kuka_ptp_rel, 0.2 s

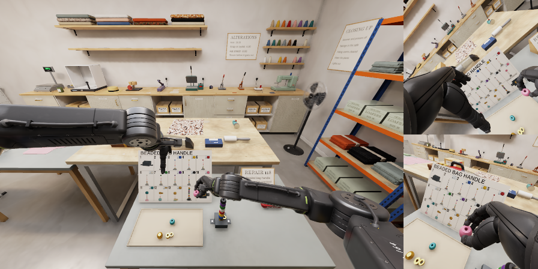R joints 67 37 -85 112 36 -54 93, 509 7 237, -3 50 -87, 100 7 1, 17, tips 12 24 104, 20 54 105, 5 54 105, -8 35 48, -18 34 43. L joints 127 40 -113 118 79 -70 80, 502 113 424, 0 0 -100, -100 0 0, 81, tips 13 10 103, 18 -89 104, 3 -90 105, -11 -90 102, -24 -88 86. Torso joints 820. Base. Camera 145 -2 735, 86 -2 -51, -2 -100 0

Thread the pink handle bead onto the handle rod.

R: PTP_REL {A1 1.72, A2 7.36, A3 1.11, A4 3.56, A5 4.52, A6 1.37, A7 -2.79}
R: GRIP(2.7)
L: PTP_REL {A1 -0.09, A2 -0.02, A3 -0.07, A4 0.08, A5 -0.16, A6 0.05, A7 0.15}
SET_torso({t1 1.1})
